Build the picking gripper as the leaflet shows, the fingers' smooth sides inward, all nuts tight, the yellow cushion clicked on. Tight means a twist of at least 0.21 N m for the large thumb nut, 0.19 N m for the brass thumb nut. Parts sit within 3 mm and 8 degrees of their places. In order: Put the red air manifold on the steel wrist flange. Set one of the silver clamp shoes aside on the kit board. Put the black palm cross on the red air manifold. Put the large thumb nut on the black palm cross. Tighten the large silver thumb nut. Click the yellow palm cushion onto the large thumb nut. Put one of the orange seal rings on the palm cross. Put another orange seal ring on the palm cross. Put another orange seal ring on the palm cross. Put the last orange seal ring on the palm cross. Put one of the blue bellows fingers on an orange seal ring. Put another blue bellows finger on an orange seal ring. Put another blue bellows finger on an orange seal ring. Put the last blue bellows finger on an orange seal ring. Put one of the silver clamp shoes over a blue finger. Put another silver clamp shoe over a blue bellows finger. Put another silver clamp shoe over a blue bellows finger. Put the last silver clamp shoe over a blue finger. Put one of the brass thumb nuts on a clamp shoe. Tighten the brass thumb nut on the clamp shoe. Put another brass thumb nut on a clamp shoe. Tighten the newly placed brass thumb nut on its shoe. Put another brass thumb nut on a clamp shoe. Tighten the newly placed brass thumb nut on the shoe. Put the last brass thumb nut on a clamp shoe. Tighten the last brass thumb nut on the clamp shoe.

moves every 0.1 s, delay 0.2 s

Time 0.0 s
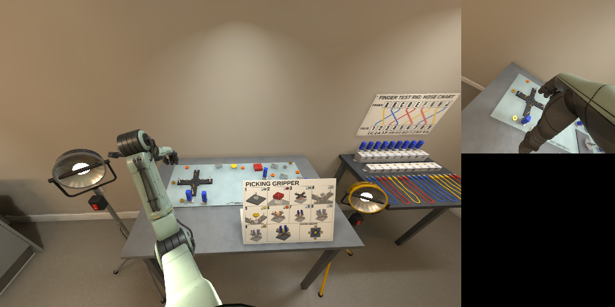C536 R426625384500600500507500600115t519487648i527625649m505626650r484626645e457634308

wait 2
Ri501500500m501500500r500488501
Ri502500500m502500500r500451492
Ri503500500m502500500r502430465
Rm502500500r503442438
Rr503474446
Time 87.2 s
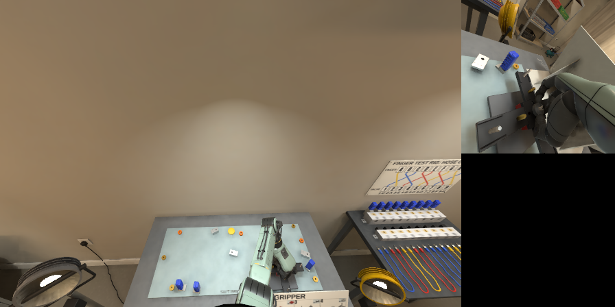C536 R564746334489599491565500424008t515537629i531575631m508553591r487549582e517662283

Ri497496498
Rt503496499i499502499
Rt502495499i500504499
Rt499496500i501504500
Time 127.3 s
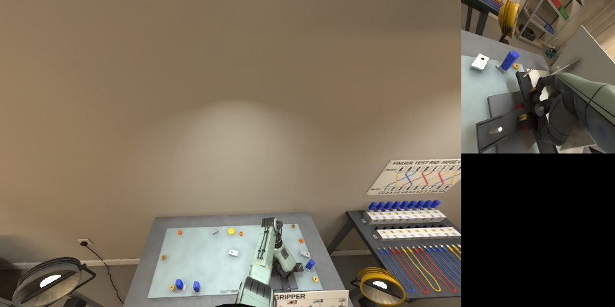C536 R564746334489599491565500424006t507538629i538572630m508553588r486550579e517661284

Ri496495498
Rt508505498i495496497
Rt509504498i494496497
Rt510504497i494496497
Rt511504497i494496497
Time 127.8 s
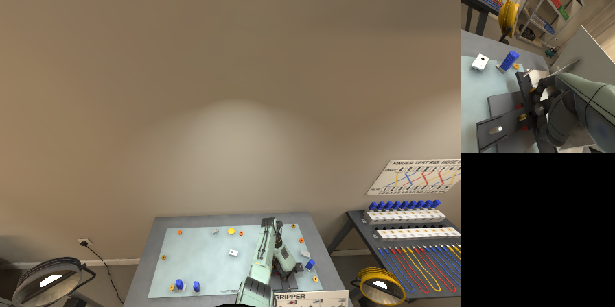C536 R564746334489599491565500424005t509538629i535572631m508553588r486550579e517661284

Rt510505497i494496497
Rt510505497i495495497
Rt509505497
Rt507504498i499495498
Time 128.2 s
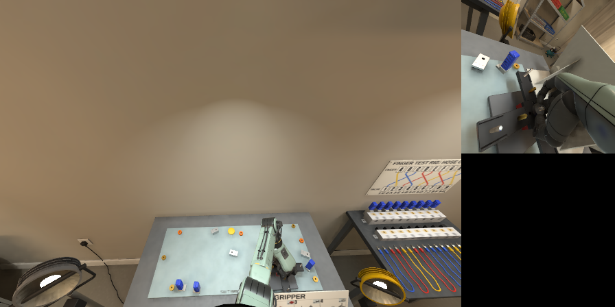C536 R564746334489599491566500425008t515537629i528575630m508553588r486550579e517661284

Rt505500499i499500499
Rt505496500i499505500
hold
hold
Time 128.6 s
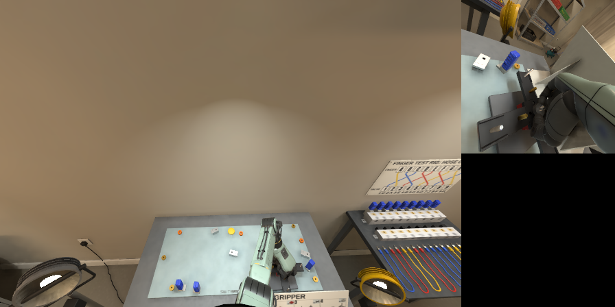C536 R564747334489599491566500425010t518535629i524576630m508553588r486550579e517661283

hold
hold
hold
Rt500499500i500501500
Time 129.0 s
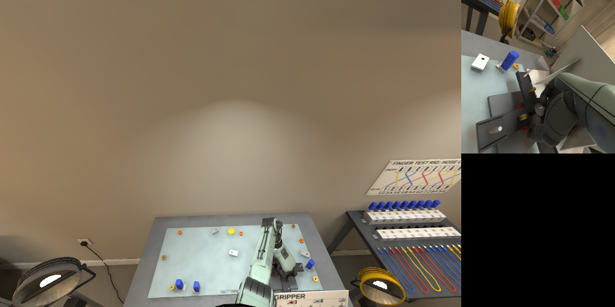C536 R564746334489599491566500424016t523532629i524581630m508553588r486550579e517661284

Rt499498500i499502500m500500502r500499501
hold
R500497500i499502500r500499501
R500489500t500499500
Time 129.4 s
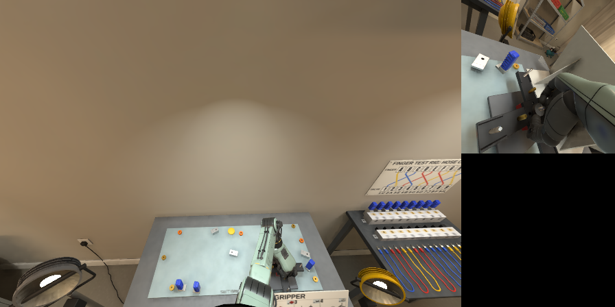C536 R564746334489599491565500424017t523531629i523582630m508553588r487550579e517661284

R500482500
R500480500i500501500
R500483500
R500491500
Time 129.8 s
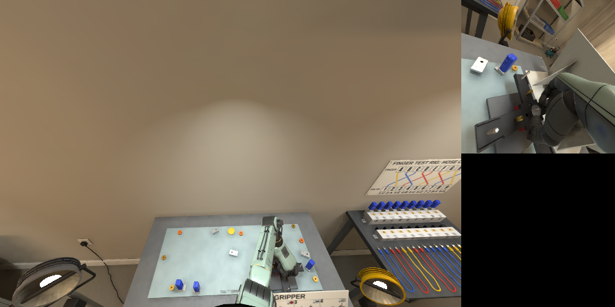C536 R564742334489599491565500424020t522529629i523583631m508553590r487549580e516662282

hold
hold
Ri500500501
Rt501496506i499506508
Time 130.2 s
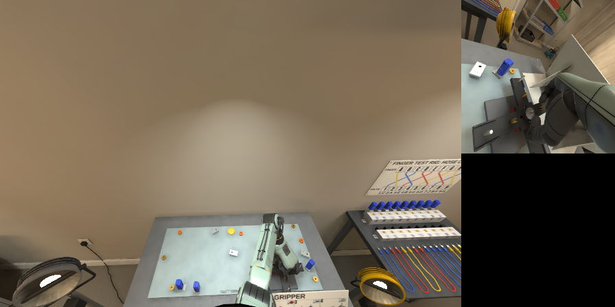C536 R564737334489599491565500424020t522529629i523584631m508553590r487549580e516663281

Rt500484516i497520517
Rt501469518i497533516
Rt498466511i499527508
Rt498477503i500518500
